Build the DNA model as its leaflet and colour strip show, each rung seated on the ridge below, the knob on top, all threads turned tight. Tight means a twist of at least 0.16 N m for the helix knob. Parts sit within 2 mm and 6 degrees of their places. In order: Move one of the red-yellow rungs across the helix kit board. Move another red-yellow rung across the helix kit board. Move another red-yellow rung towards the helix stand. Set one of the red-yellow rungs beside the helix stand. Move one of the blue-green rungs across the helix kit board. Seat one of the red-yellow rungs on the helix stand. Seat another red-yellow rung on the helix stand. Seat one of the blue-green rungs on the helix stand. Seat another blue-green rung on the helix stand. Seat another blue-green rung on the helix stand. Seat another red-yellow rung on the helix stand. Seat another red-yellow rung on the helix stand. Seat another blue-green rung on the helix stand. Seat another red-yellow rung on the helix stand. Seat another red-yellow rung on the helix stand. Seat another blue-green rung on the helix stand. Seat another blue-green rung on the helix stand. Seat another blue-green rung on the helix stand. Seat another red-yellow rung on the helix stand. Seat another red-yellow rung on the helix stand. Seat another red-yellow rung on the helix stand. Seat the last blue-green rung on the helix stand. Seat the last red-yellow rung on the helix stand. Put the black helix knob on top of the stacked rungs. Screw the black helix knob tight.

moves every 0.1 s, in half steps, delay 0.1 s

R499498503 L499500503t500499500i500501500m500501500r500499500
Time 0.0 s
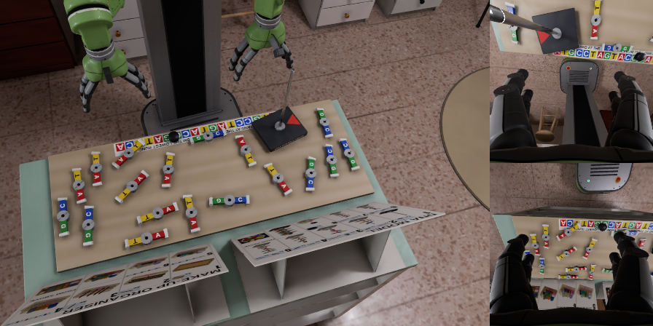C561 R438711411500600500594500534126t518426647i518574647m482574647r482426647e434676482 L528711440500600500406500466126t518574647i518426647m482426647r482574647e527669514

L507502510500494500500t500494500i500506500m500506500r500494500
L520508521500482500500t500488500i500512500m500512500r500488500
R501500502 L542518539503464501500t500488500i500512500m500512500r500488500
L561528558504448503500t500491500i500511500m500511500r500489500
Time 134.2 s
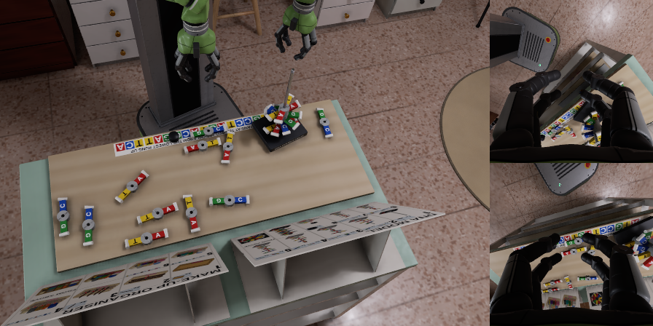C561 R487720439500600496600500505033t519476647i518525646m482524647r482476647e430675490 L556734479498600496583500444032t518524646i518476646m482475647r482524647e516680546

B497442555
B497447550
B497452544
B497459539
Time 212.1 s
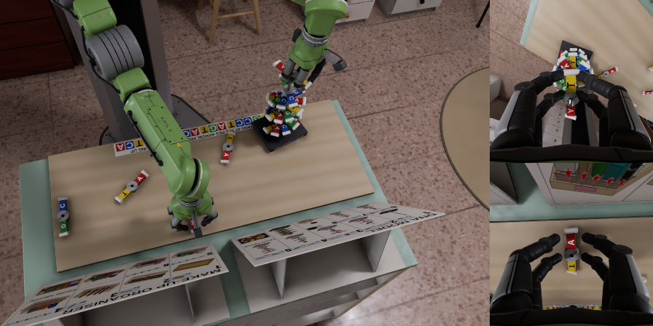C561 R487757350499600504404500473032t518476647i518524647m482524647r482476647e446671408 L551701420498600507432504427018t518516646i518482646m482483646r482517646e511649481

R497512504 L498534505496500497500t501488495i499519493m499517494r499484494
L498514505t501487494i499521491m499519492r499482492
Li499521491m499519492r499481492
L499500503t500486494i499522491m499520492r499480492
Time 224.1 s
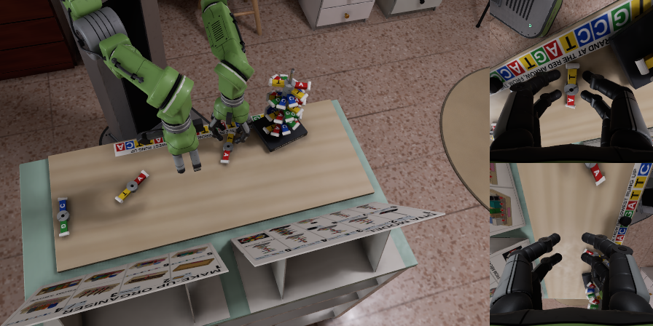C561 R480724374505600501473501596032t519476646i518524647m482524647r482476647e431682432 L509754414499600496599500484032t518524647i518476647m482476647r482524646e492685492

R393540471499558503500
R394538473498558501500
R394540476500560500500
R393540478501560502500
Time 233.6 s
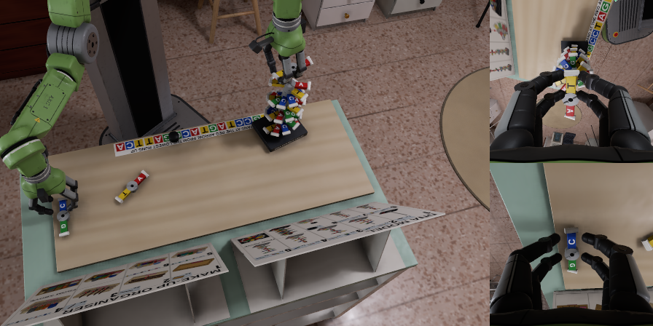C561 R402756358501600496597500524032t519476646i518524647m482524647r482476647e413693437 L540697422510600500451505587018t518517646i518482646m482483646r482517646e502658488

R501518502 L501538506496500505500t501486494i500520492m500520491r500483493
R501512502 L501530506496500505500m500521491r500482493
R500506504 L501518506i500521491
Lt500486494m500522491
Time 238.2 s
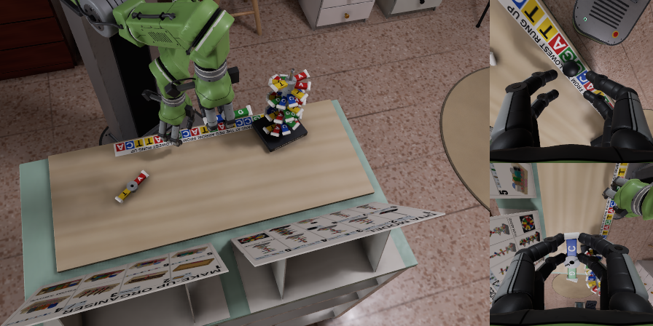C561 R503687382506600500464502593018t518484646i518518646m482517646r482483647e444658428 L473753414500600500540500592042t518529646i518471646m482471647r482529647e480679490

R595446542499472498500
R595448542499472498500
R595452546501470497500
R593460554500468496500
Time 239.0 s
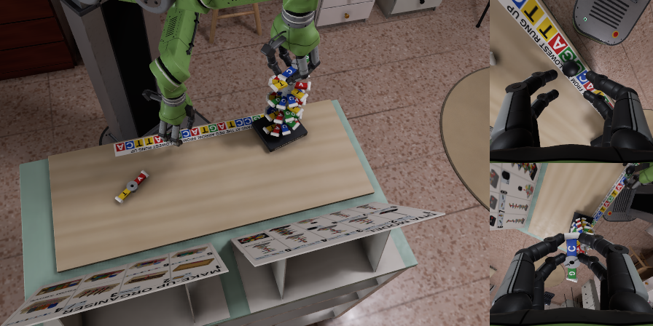C561 R542674404507600504423503564018t518484646i518518646m482517646r482483647e470641429 L473753414500600500540500592042t518529646i518471646m482471647r482529647e480679490

R512572573500458496500
R496576559501468497500
R492560536501480497500
R494540515
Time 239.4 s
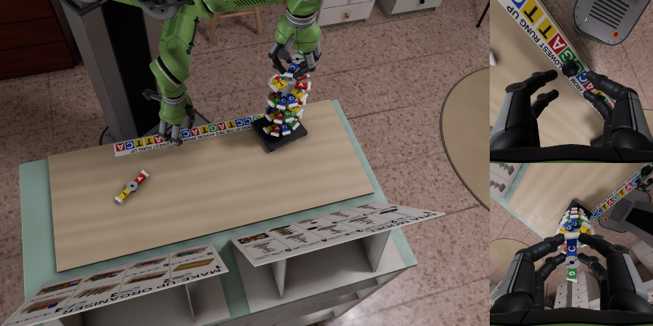C561 R544688419507600506409504541018t518484646i518518646m482517646r482483647e471651436 L473753414500600500540500592042t518529646i518471646m482471647r482529647e480679490

R497520504
R498508501
hold
hold
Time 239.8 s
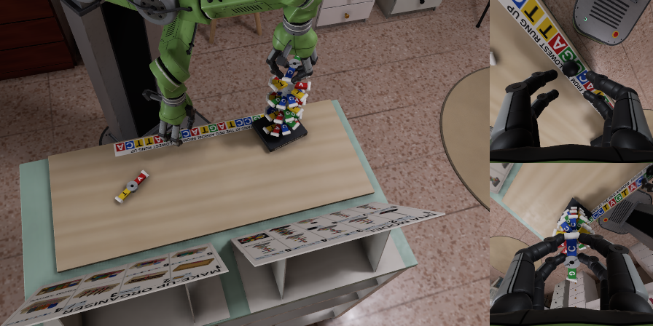C561 R544692419507600506408504539018t518484646i518518646m482517646r482483647e470656437 L473753414500600500540500592042t518529646i518471646m482471647r482529647e480679490

hold
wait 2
R496500502 L497498499
hold
hold
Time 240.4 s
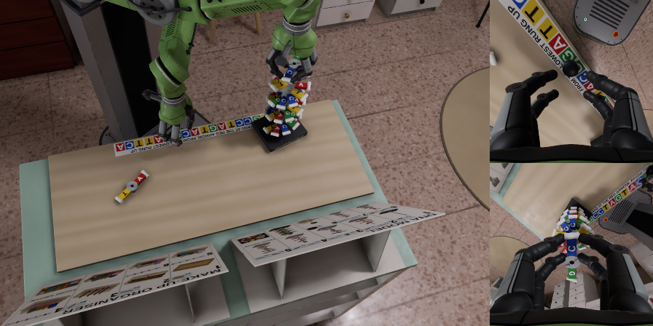C561 R544693419507600506408504540018t518484646i518518646m482517646r482483647e469656437 L473753414500600500540500592042t518529646i518471646m482471647r482529647e480679490

hold
R496502502
R496506502499498498500
R498510501
R499512503499500498500
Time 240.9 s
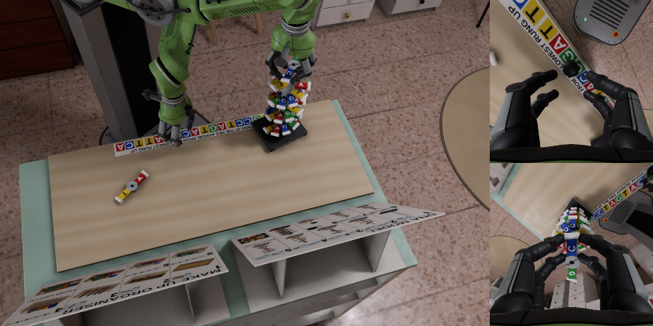C561 R543694419508599506408505539018t518484646i518518646m482517646r482483647e469657437 L473753414500600500540500592042t518529646i518471646m482471647r482529647e480679490

Rt500514494m500480492
hold
hold
R498506501
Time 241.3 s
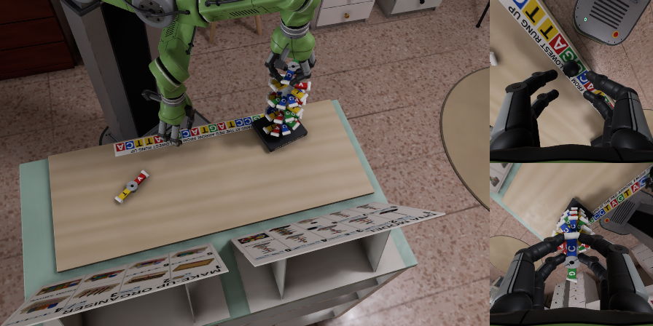C561 R544695419509599506408506539018t518484646i518518646m482517646r482483647e468658437 L473753414500600500540500592042t518529646i518471646m482471647r482529647e480679490

R498514501
R498520501
R496522502498500501500
R497522504495500503500
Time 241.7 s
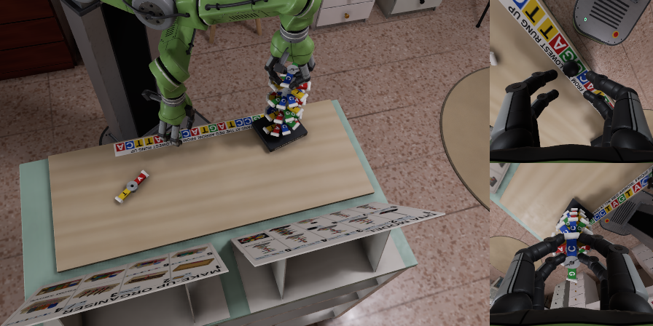C561 R544698419508599506408506539018t518484646i518518646m482517646r482484646e468659437 L473753414500600500540500592042t518529646i518471646m482471647r482529647e480679490

R498520505492500502500t500511495i500485494m500485494r500517493
R498512505494500501500t500504498i500495498m500495498r500506498
Rt500499500i500501500m500501500r500499500
Rt500499500i500501500m500501500
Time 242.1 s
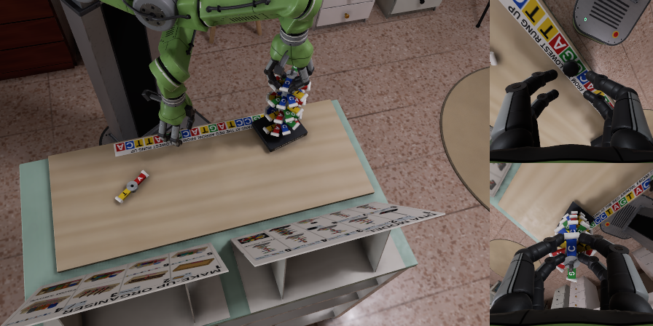C561 R544702419507600502408506539019t518483646i518518646m482518646r482482647e468661438 L473753414500600500540500592042t518529646i518471646m482471647r482529647e480679490

Rt500498500i500502500m500502500r500499500
Rt500498500i500502500m500502500r500499500
Rt500495500i500505500m500505500r500495500
Rr500494499
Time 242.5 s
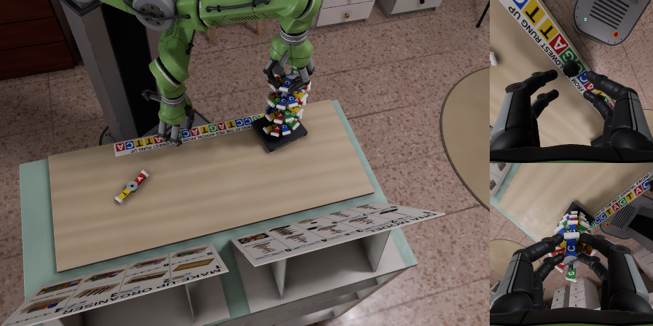C561 R544702419507600502408506539024t518480646i518521646m482520646r482480647e468662438 L473753414500600500540500592042t518529646i518471646m482471647r482529647e480679490

Ri500502500
R498498501r500498499
Rt500499500
Rr500501500
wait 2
R494484494
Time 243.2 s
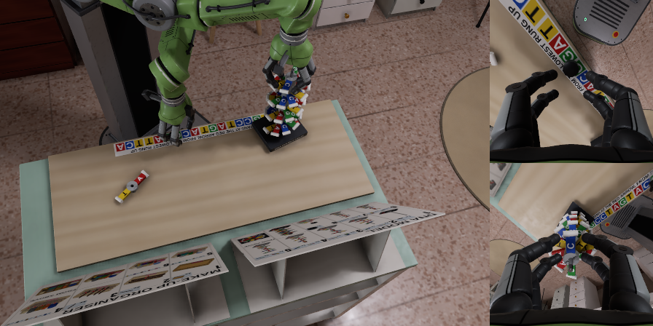C561 R544702419507600502408506539032t518476646i518524646m482524646r482475646e468662438 L473753414500600500540500592042t518529646i518471646m482471647r482529647e480679490

R487468480498502501500
R467454461499508503500
R446450447501516502500
R427458437501522502500
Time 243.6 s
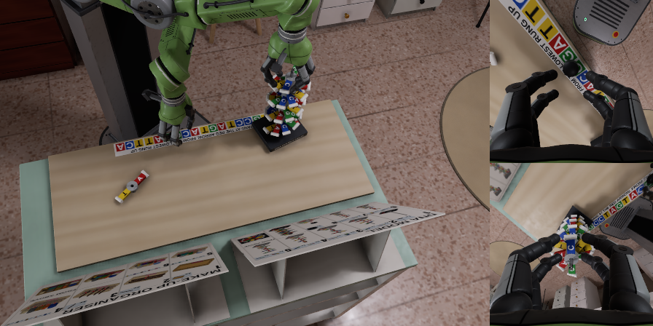C561 R541696415506600501409506541032t518476646i518524646m482524646r482476646e467659437 L473753414500600500540500592042t518529646i518471646m482471647r482529647e480679490

R413472431502526504500i500501500
R407488430502528504500
R407498430502528504500
R406506432502528504500
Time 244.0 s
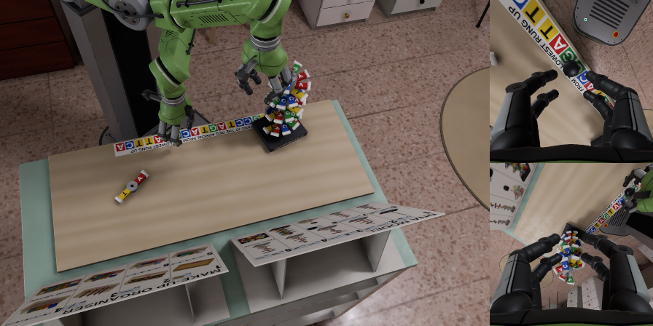C561 R524690400506600501418505557032t518476646i518524646m482524646r482476646e457657432 L473753414500600500540500592042t518529646i518471646m482471647r482529647e480679490

R406510432501528502500 L501498502
R406516435499526503500
R405522438500524504500
R403530443502520504500
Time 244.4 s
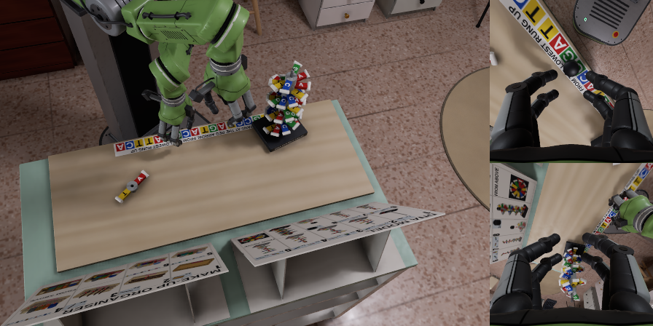C561 R505692386506600501431503572033t518476646i518525646m482524646r482476646e445659429 L473753414500600500540500592042t518529646i518471646m482471647r482529647e480679490

R404540449501516502500
R406552457499510503500
R410560464499506503500
R415568473501500502500
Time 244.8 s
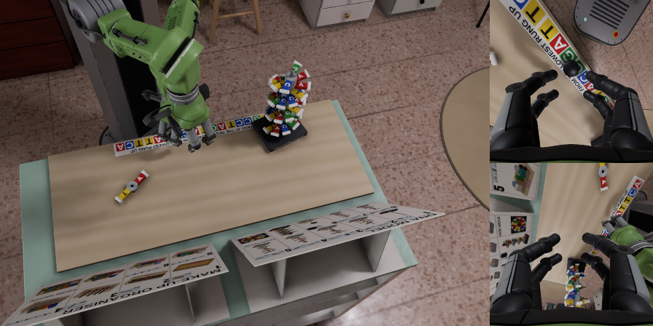C561 R485700374505600501439502580033t518476646i518525646m482524646r482476646e436664429 L473753414500600500540500592042t518529646i518471646m482471647r482529647e480679490

R417576481501496502500
R422582490499490503500
R426586494498488501500
R430590501498484501500
